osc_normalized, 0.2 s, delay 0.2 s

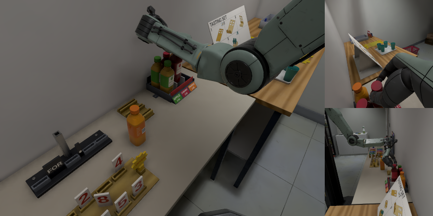R 683 -178 211, 56 -38 -74, -57 -82 -1, 13, tips 20 33 148, 21 76 150, 8 54 76, -14 51 67. Base. Camera 112 388 606, 56 -48 -68, -64 -77 2

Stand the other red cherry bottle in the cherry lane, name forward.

[0.003, -0.004, -0.081, 0.007, 0.064, -0.002, 1.00, 0.000, 0.000, 0.000, 0.000, 0.000, 0.000, 0.000, 0.000, 0.000, 0.000, 0.000, 0.000, 0.000, 0.000, 0.000]
